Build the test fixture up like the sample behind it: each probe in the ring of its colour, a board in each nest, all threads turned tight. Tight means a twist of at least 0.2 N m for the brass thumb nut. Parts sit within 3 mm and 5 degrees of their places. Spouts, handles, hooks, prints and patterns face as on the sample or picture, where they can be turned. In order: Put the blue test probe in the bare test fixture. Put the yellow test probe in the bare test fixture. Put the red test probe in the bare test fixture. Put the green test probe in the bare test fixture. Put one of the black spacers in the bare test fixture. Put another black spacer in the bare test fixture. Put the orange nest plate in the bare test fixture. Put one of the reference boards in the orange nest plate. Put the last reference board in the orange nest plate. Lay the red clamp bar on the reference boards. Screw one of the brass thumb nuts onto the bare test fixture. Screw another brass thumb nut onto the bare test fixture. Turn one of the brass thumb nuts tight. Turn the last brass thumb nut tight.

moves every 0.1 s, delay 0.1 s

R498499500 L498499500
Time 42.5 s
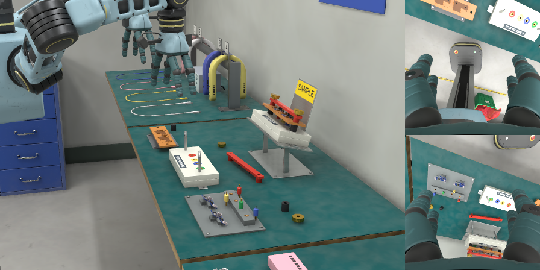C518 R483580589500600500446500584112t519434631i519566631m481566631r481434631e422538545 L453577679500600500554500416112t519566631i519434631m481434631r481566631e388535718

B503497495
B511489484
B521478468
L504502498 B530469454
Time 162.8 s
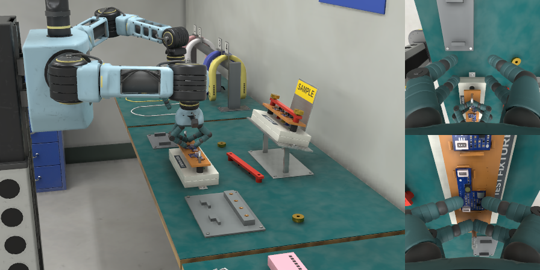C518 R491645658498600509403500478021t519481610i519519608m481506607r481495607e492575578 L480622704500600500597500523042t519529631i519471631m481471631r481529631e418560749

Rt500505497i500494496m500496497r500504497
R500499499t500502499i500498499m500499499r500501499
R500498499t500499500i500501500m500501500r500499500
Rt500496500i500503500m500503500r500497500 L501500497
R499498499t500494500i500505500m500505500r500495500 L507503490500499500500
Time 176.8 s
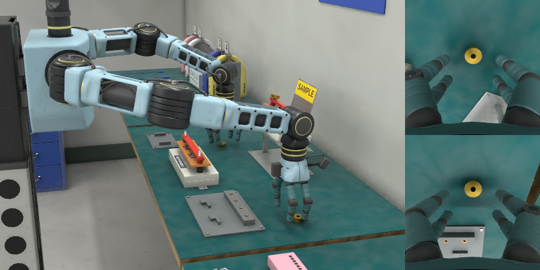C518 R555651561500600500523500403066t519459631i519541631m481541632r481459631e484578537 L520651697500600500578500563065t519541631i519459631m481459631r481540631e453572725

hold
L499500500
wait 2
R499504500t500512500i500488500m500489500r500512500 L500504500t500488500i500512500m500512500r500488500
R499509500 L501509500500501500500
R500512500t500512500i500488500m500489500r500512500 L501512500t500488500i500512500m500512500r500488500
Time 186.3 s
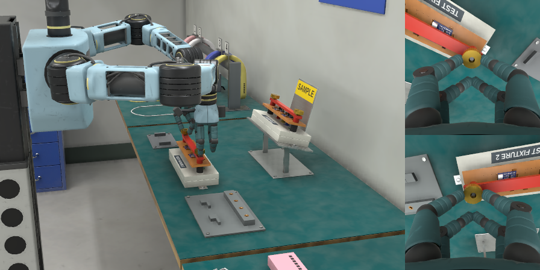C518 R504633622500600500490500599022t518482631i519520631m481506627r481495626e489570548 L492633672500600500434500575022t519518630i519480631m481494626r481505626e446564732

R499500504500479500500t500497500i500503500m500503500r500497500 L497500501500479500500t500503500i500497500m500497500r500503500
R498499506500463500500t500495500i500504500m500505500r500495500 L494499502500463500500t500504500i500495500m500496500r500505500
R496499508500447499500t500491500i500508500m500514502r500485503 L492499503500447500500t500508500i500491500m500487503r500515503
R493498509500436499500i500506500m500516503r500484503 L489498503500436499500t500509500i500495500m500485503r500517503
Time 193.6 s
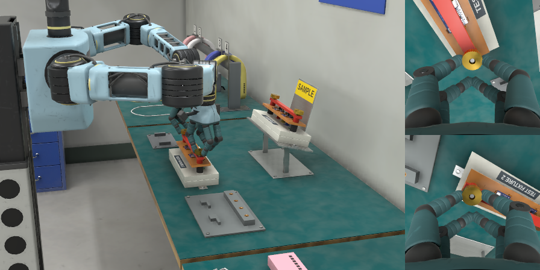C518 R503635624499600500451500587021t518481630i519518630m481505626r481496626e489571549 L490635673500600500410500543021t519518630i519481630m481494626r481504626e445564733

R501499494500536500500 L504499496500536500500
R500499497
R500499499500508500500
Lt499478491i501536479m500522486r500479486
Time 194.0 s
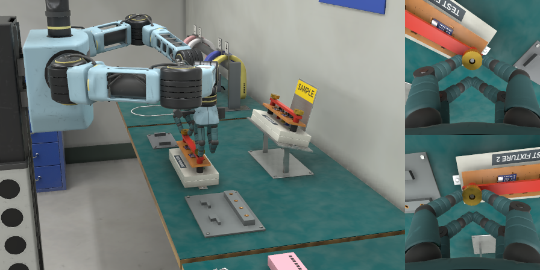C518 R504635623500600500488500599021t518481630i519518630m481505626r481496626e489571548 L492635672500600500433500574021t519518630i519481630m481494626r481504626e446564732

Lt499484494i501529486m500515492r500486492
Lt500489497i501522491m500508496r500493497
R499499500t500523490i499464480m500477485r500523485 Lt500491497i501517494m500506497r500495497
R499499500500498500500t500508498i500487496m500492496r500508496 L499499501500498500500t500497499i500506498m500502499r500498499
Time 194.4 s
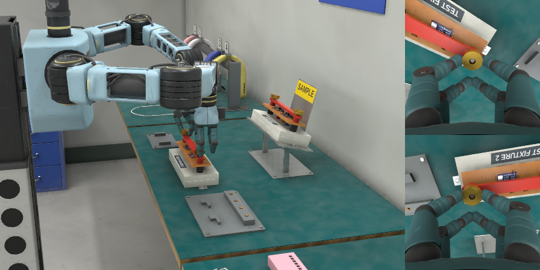C518 R504635623500600500489500599021t518481630i519518630m481505626r481496626e489571548 L492635671500600500434500575022t518519630i519481630m481494627r481505627e446564732

R499499501500493500500t500499500i500501500m500501500r500499500 L498499501500493500500t500500499i500499500m500499500r500500499
R498499503499479500500t500497500i500503500m500503500r500497500e502498506 L496499503500479500500t500502500i500497500m500497500r500502500
R497498506499463500500t500495500i500504500m500504500r500496500 L494498504500463500500t500504500i500496500m500496500r500504500
R496498508500447500500t500492501i500507500m500514503r500485503 L492498504500447500500t500508501i500492500m500486502r500515503
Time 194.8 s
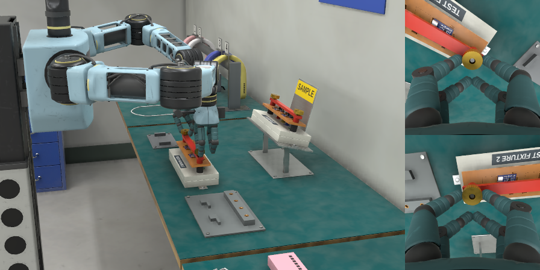C518 R504634623500600500477500597027t518478630i519521631m481508627r481493627e489571549 L491634672500600500425500566027t518521630i519478631m481491627r481507627e446564732

R494498508500436500500t500492501m500516504r500484504 L489498503500437500500t500508500i500494500m500485503r500517503
R492498508500430500500t500498500i500504500m500514503r500485503 L488498502500430500500t500503500i500498500m500487503r500515503
R490499507500428500500i500501500m500509502r500491502e502498506 L487499500500428500500m500492502r500509502e495496504
R489499505500427500500t500502500m500505501r500495501e501497504 L488499498500427500500m500495501r500505501e496495503
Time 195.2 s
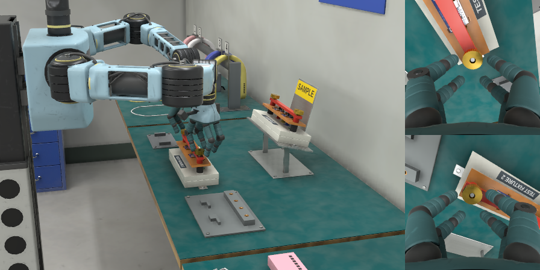C518 R502634626500600500420500560039t518472631i519527631m481523630r481477630e490571551 L488634673500600500400500503040t518528630i519472631m481477630r481523630e444563734

R488499502500427500500m500503501r500497501 L488499495500426500500t500499501r500503501e498495501
R487499500500426500500 L489499493500426500500e501497498
R487499498500426500500 L491499491500426500500e502498498
R488500496500426500500m500501500r500499500 L493500490500426500500e504498496
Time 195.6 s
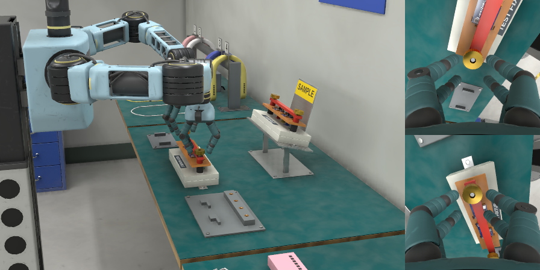C518 R499634627500600500401500484038t518473631i519527631m481526631r481474631e490570551 L485634672500600500429500430038t518527631i519473631m481474631r481527631e444562734

R490500494500426500500 L495500489500426500500e505497495
R491500492500426500500 L497500488500426500500e507496492
R493499490500426500500 L499500488500426500500e508497491
R495499489500426500500 L502499489500426500500e508496490
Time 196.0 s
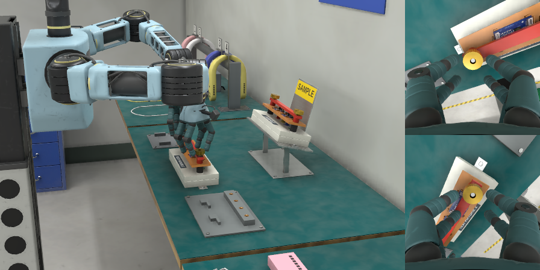C518 R496634625500600500445500417038t518473631i519527631m481527631r481473631e489570549 L484634668500600500503500400038t518527631i519473631m481474631r481527631e446561732

R497499488500426501500 L504499489500426500500e508496490
R499499489500426501500 L506499491500426500500
R501499489500427500500 L508499492500426499500
R503500490500426500500 L510499494500426499500
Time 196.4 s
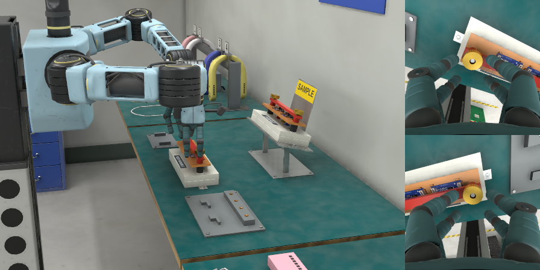C518 R495634621500600500523500403038t518473631i519527631m481527631r481473631e488570545 L485634665500600500575500434038t518527631i519473631m481474631r481527631e448559729

R505500490500426500500 L510499496500426499500
R507499492500426500500 L510500499499426500500e504496494
R509499494500426500500 L510500501499426500500
R510499496500426500500 L510500504500426500500
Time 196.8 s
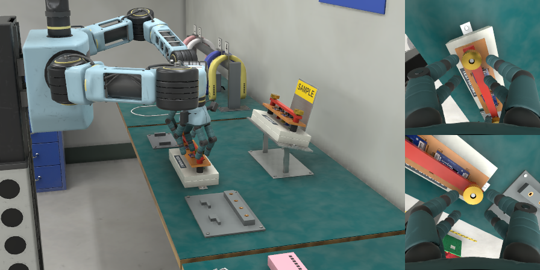C518 R497634618500600500586500450038t518473631i519527631m481527631r481473631e487570543 L489634664500600500600500509038t518527631i519473631m481474631r481527631e450558726

R510499498500426500500e500497500 L509499506500426500500
R511499500500426500500 L508499508500426500500
R510500503500426500500 L506499509500426500500
R509500506500426500500 L504500510500426500500e497494502
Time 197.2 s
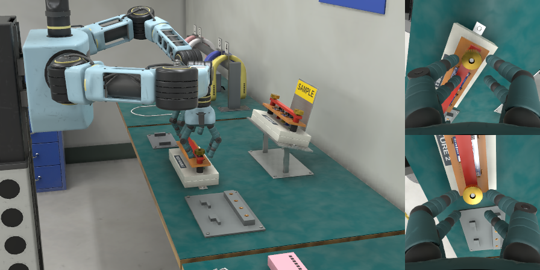C518 R501634618500600500596500529038t518473631i519527631m481527631r481473631e487570543 L492634666500600500561500579038t518527631i519473631m481474631r481527631e450557726

R508501507500428500500 L502501511500428500500e496493503
R506501507500435500500 L500501510500436500500e496493503
R504501507500446500500 L499500509500446500500
R501500505500464500500 L498500506500464500500
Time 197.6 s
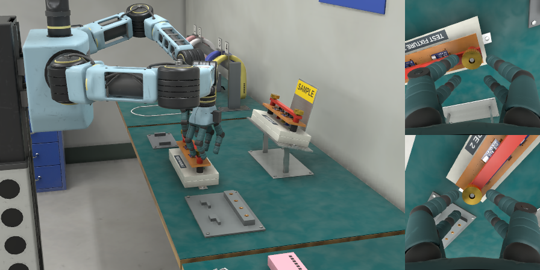C518 R503634620499600500549501587038t518473631i519527631m481527631r481473631e488570546 L493634669500600500490500599038t518527631i519473631m481474631r481527631e448555727

L498500503
hold
hold
hold
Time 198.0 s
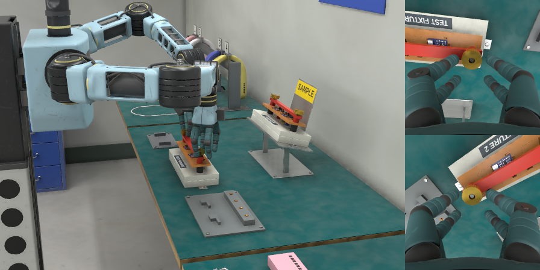C518 R504634621499600499528501596038t518473631i519527631m481527631r481473631e488570547 L493634670500600500467500594038t518527631i519473631m481474631r481527631e448555727

hold
R500500499501500499500t500506500i500494500m500494500r500506500 Lt500493499i500505500m500505500r500494500
R500500499501501499500t500503500i500495499m500495499r500505499 L500499500500501499500t500496499i500504499m500504499r500496499
Rt500513497i500480494m500480494r500521494 Lt500486496i500520494m500520494r500480494
R500499499500502499500t500505500i500495500m500495500r500505500 L499499499500502499500t500496500i500504500m500504500r500495500
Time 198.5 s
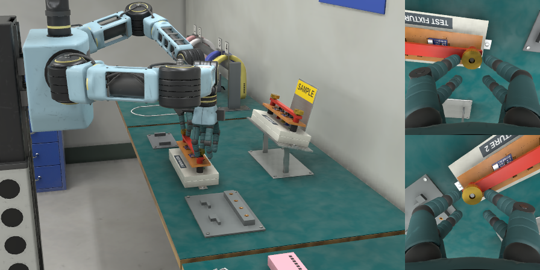C518 R504634621500600500528500596030t518477631i519523631m481523631r481477631e488570546 L493634670500600500467500594029t518522631i519477630m481477630r481523631e448555727

R499499499500504500500t500501501i500502501m500498501r500503501 L499499499500504500500t500502501i500497501m500502501r500498501
R499499499500508500500t500503499i500494498m500498500r500502500 L499499498500508500500t500499500i500503500m500499501r500500501
R498500497500519500500t500516493i500474489m500479490r500521490 L500500497500520500500t500485494i500523491m500519492r500481491
R497500496500533500500t501527486i500460476m500464477r500536477 L500500494500533500500t500475488i500538480m500534480r500466479
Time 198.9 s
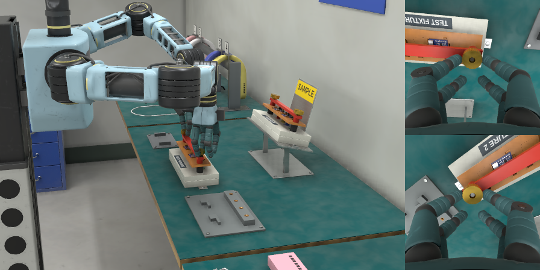C518 R504634620500600500533500594024t518480631i519520630m481515630r481486630e488570546 L493634670501600500472500596026t518520631i519478630m481484630r481516630e448555727

R494499494500549500500t501529484i500458472m500466475r500534475 L499499492500549500500t500481492i500530486m500524488r500477487
R492499493501561500500t500530484i500457471m500471479r500529478 L498499490500561500500t500488496i500520492m500507497r500493497
R490499494501569500500e497498493 L496499489501569500500t500485495i500524489m500511495r500489495e504505497
R489499495501572500500 L494499490501572500500t500482493i500529486m500515492r500485492e504504496
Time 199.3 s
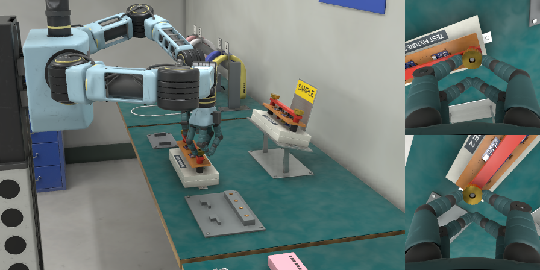C518 R502634618500600500577499564021t518482630i519519630m481505626r481495626e487571543 L493634667500600500526500597022t519519630i519480630m481494626r481505626e449557726

R488499498500574500500 L491499491501573500500t500479490i500533482m500519488r500481488e503503497
R488499500500574501500 L490499493500574500500t500476489i500537479m500523485r500477485e501504500
R488499502500574501500 L489499495500574500500t500474486i500540475m500526481r500474481e500505502
R489499504501574500500 L488499498500574500500t500473485i500542472m500527479r500473479e498504504
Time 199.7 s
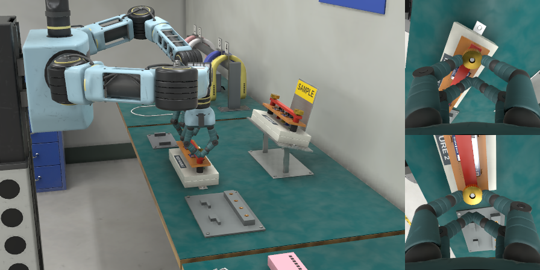C518 R499634617500600500599500489021t518482630i519519630m481505626r481495626e487570543 L491634664500600500588500548021t519518630i519480630m481495626r481505626e450558726

R490499507501575500500 L487499500500574500500e497503505
R491499508500575500500 L487499502500574500500t500473486r500474480
R493499510500575500500 L488499505501574500500
R495499511500575500500 L489499507501574500500
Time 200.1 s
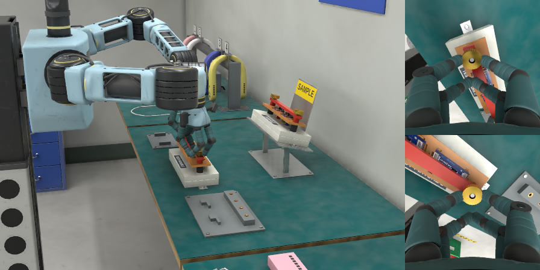C518 R496634619500600500560500420021t518482630i519519630m481505626r481495626e487570544 L487634663500600500595500469021t519518629i519480630m481495626r481504626e449559728

R498499512501574500500 L491499509501574499500
R500499512501574500500 L493499511500574499500e492501509
R502499511501574500500 L495499512500574500500e491502511
R505499511501575500500 L498499513500574500500e492502509
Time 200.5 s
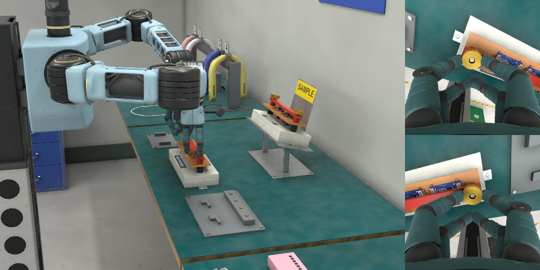C518 R495634623500600500482500402021t518482630i519519630m481505626r481495626e489571548 L484634666500600500542500409021t518518629i519480630m481495626r481504626e447560731

R507499509501575500500 L500499513500574500500
R508499508500575500500e503498509 L503499513500574499500e494503506
R510499506500574500500e502496506 L505499512500574499500
R511499504500574500500 L507499510500574499500
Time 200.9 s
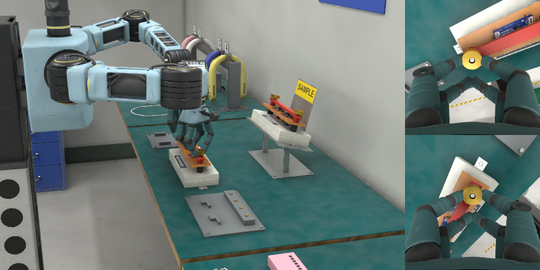C518 R497635626500600500416500446021t518482630i519519630m481505626r481495626e490571551 L484634670500600500463500407021t518518629i519481630m481495626r481504626e444561733

R511499501501574500500 L509499508501574500500
R511499499501574500500 L511499506501574500500
R511499496501574500500 L512499504500574500500e502502499
R510499494500574500500 L512499502500574500500
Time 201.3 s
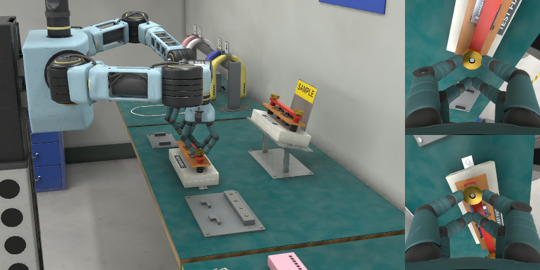C518 R501635627500600501403500525021t518482630i519519630m481505626r481495626e490571551 L486635673500600500407500464021t518518629i519481630m481495626r481504626e444563734

R508499492500574500500 L512499499500574499500
R507499491500573500500 L512499497500573499500
R504499491500565500500 L510499495500565500500
R502499492500554500500 L507499495500554500500
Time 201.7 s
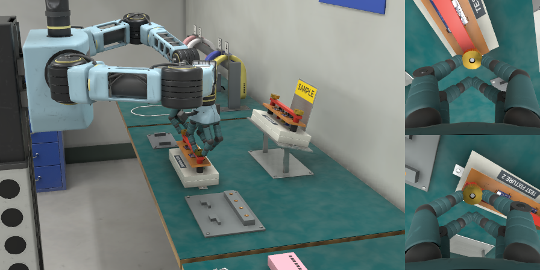C518 R504635624500600501451500587021t518482630i519519630m481505626r481495626e489572549 L490635673500600500410500543021t519518629i519481630m481495626r481504626e445564733

R501499494500536500500 L504499496500536500500
L502499497
hold
Lt500476488i500539475m500525482r500476482
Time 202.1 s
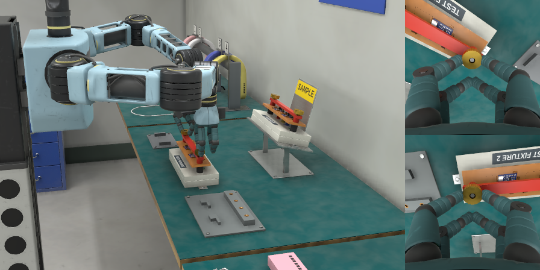C518 R504635623500600501488499599021t518482630i519519630m481505626r481495626e489572548 L492635672500600500433500574021t519518629i519481630m481495626r481504626e446565732

R499499500500501500500 Lt500475488i500540474r500475482
Lt500473487i500542472m500527480r500474480
hold
Rt501523490i499465480m500478485r500523485 Lt500479491i500534482m500521486r500479486
R499499500500498500500t500508498i500487496m500492496r500508496 L499499500500498500500t500492498i500512496m500508496r500492496
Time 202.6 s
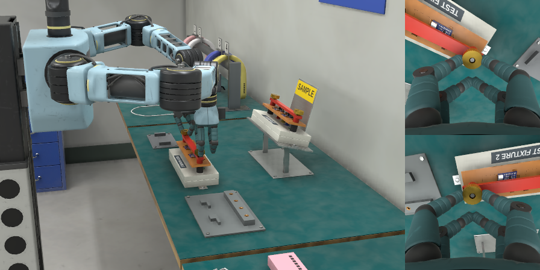C518 R504635623500600501489499599021t518482630i519519630m481505626r481495626e489572548 L492635672500600500434500575021t519518630i519481630m481495626r481504626e446565732

R499499501500493500500t500499500i500501500m500501500r500499500 L498499500500493500500t500501500i500499500m500499500r500501500e501496498
R498499503500479500500t500497500i500503500m500503500r500497500 L496499502500479500500t500503500i500497500m500497500r500503500
R497498505499463500500t500496500i500505500m500504500r500496500 L494498503500463500500t500504500i500495500m500496500r500505500
R496498507499447499500t500492500i500508500m500514503r500486503e503497509 L492498504500447500500t500508500i500492500m500486503r500515503
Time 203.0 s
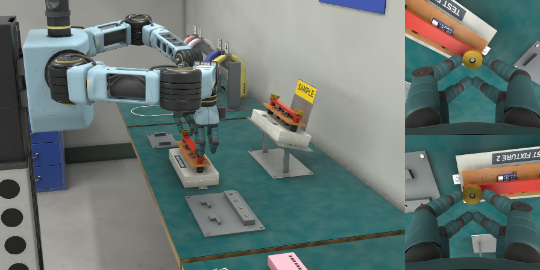C518 R504634623500600501477499597027t518478630i519522631m481508626r481492627e489572548 L491634672500600500425500566027t519522630i519478630m481492627r481507626e446564732

R494498509500437499500m500516504r500484504e503497510 L489498504500436500500t500509501i500494501m500485504r500516504
R492498508500431500500t500497501i500503501m500514504r500485504e502496507 L488498502500430500500t500503501i500498501m500486504r500514504
R490499507500428500500m500509502 L487499500500428500500m500491502r500509502
R489499505500426500500i500499500m500505501r500495501 L488499498500427500500i500501500
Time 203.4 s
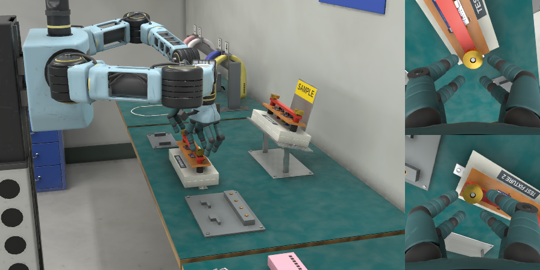C518 R502634626500600500420500561040t518472631i519528631m481523630r481477630e490571551 L488634673500600500400500503040t519529631i519472631m481477630r481522630e444563734

R488499503500426499500m500503501r500497500 L488499496500426500500m500497500r500503501e499496500
R488499500500426499500 L490499493500426500500e500495500
R487499498500426499500 L491499491500426500500r500502500e502496498
R488500495499426500500m500501500 L493500490500426500500r500501500e505496494
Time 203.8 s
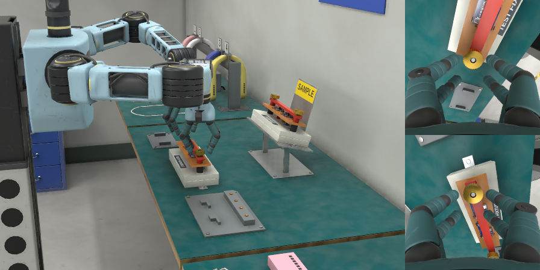C518 R499634627501600501401501483038t518473631i519527631m481526631r481473631e490571551 L485634672500600500429500430038t519527631i519473631m481474631r481526631e444561734

R489500494499426500500 L495500489500426500500
R491500492499427500500 L497500488500426499500
R493500490500426500500 L499499488500426499500
R495499489500426500500 L502499489499426499500
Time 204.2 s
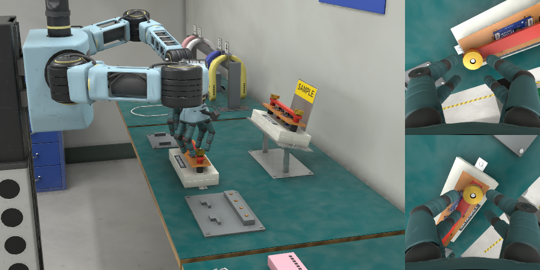C518 R496634625500600500445500417038t518473631i519527631m481527631r481473631e489571548 L484634668500600500503500400038t519527631i519473631m481473631r481527631e446560731

R497499488500426499500 L504499489499426500500e508496490
R499499489500426499500 L506500491499426500500e508495489
R501500489500426500500 L507500492500426500500
R503500490499426500500e497498493 L509499494500426500500
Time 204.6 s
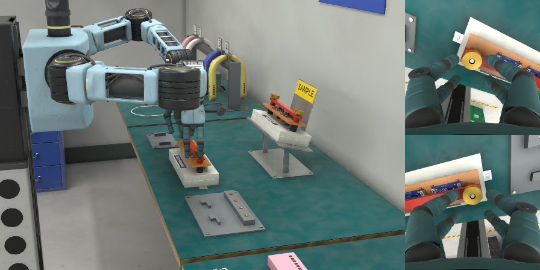C518 R495634621501600501523500403038t518473631i519527631m481527631r481473631e488571545 L485634665500600500575500434038t519527631i519473631m481473631r481527631e448559728

R505499490499426500500e497498492 L510499496500426500500
R507499492500426499500e497497494 L511499499500426500500
R509499494500427499500e498499495 L510499501500426500500
R510499496500427499500e499499498 L510499504500426499500
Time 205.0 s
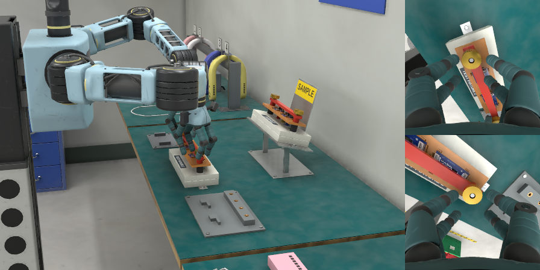C518 R497634618500600500587500450038t518473631i519527631m481527631r481473631e487571542 L489634664500600500600500509038t519527631i519473631m481473631r481527631e450558726

R511499498499426500500e501499502 L509499506500426499500
R510500501499426500500e502498505 L508500508499426499500
R510500503499426500500e503501507 L506500509499426500500
R509500506500426499500e503501507 L504500511499426500500
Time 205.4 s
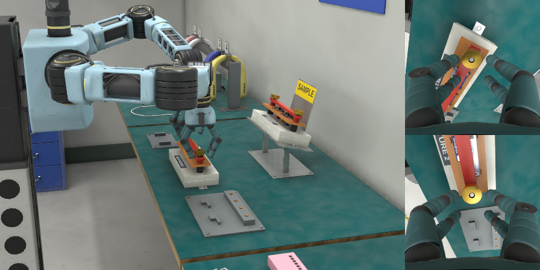C518 R501634618500600500596500528038t518473631i519527631m481527631r481473631e487570543 L492634666501600500561500579038t519527631i519473631m481473631r481527631e450557726

R508500507500427499500e503500507 L502500511500428500500
R506500507500435499500 L500500510500436500500
R504500507500446500500 L498500508500446500500
R501500505500464500500 L498500506500464500500
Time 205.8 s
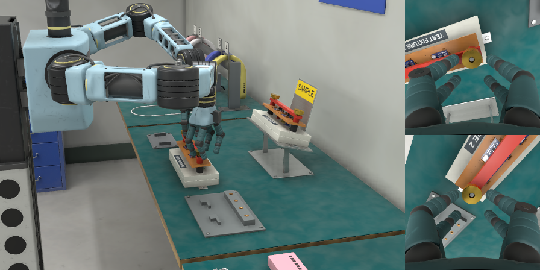C518 R504634620501600500549499587038t518473631i519527631m481527631r481473631e488570545 L493634669500600500490500599038t519527631i519473631m481473631r481527631e448555727

hold
L499500501
hold
hold
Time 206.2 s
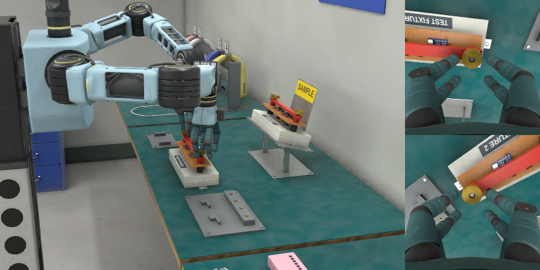C518 R504634621500600501527499596038t518473631i519527631m481527631r481473631e488570546 L493634670500600500467500594038t519527631i519473631m481473631r481527631e448555727

hold
Rt500506500i500495500m500494500r500505500 Lt500494500i500506500m500505500r500494500
R499500500499501500500t500504499i500496499m500495499r500504499 L499500500500501500500t500496499i500505499m500504499r500496499
Rt500513496i500480494m500479494r500520494 Lt500487496i500520494m500520494r500480494
R499500499499502500500t500505500i500496500m500495500r500504500 L499500500500502500500t500495500i500505500m500504500r500495500
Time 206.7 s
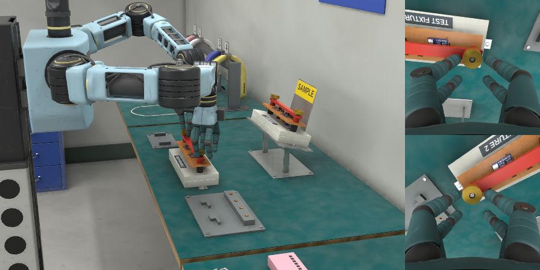C518 R504634621500600500528500596030t518477631i519523630m481523631r481477630e488570546 L493634670500600500467500594029t519523631i519478631m481477630r481523631e448555727

R499499499500504500500t500498501i500503501m500497501r500502501 L499499500500504500500t500502501i500498501m500502501r500498501
R499499498500508500500t500500501i500499501m500502502r500498502 L499499499500508500500t500500501i500502500m500497502r500502502
R498500497500519500500t500513495i500479492m500482492r500518493 L499500497500520500500t500487495i500522491m500518493r500482493
R497500495500533500500t500526488i500462480m500465479r500535480 L500500495500533500500t500475488i500538479m500534480r500466480
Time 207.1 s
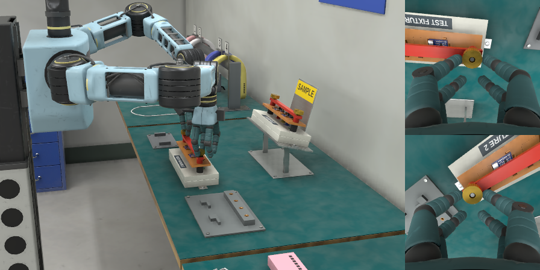C518 R504634620500600500533500594026t518479631i519521631m481516630r481483630e488570546 L493634670500600500472500596026t519521631i519478631m481483630r481517630e448555727

R494499494500549500500t500530484i500457472m500462472r500538473 L499500492500549500500t500474487i500541475m500534478r500466477e504503497
R492499493500561500500m500472478r500529479 L497499490500561500500t500481491i500534482m500518489r500482488e505503495
R490499494500569500500t501529485i500457471m500471478r500529478 L495499489500569500500t500487495i500526489m500510495r500490495e505503495
R489499495500572500500 L493499490500572500500t500485494i500528486m500513493r500488493
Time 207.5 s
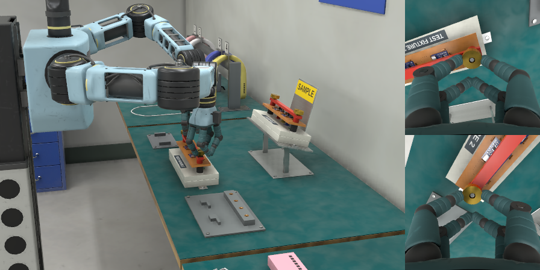C518 R502634618500600500577500564021t518481630i519519630m481504626r481495626e487571544 L493634667500600500526500597022t519518629i519480630m481495626r481505626e449556726

R488499497500574500500 L491499491500574500500t500481492i500532483m500517490r500483490
R487499500500574500500 L490499493500574500500t500478490i500536479m500521486r500479486
R488499503500575500500 L488499495500574500500t500476488i500540476m500524483r500476483
R488499505500574500500e501498503 L488499498500574500500t500473486i500543472m500527480r500473480
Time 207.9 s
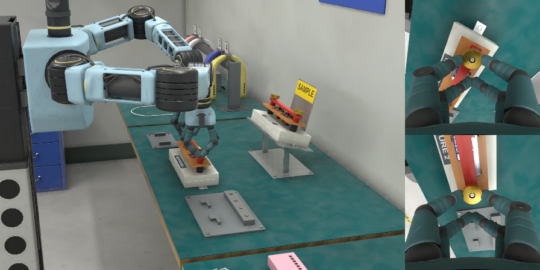C518 R499634617500600500599500489021t519481630i519518630m481504626r481495626e487571543 L491634664500600500588500548021t519518629i519481630m481495626r481505626e450558726

R490499507500574500500 L487499500500574499500e497501504
R491499509500574500500 L488499503500574500500r500473479
R493498510500575500500 L488499505500574500500
R495499511500575500500 L489499507500574500500
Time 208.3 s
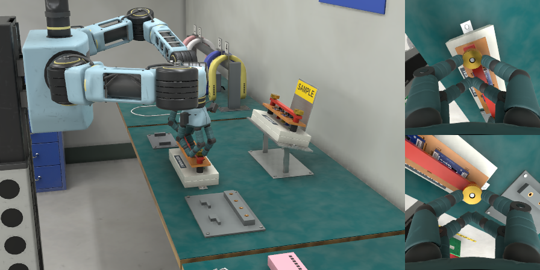C518 R496634619500600500560500420021t519481630i519518630m481504626r481495626e488570545 L487634664500600500595500469021t519518629i519481630m481495626r481505626e449559728

R498499512500575499500 L491499509500574500500
R500499512500574499500 L493499511500574499500
R503499512500574499500 L495499512500574499500e492502509
R505499511500575499500 L498499512500574499500e492501509
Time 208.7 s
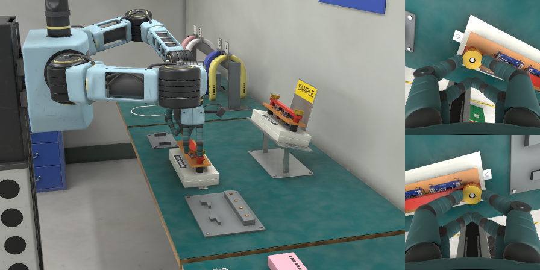C518 R495635623500600500482499402021t519481630i519518630m481504626r481495626e489571548 L484634666500600500542500409021t519518629i519481630m481495626r481505626e446561731

R507499509500575499500 L500499512500574500500e493501508
R509499508500575499500 L503499512500574500500e494503507
R510499505501574499500 L505499511500575499500e494503507
R511499503501574499500 L507499510500574499500
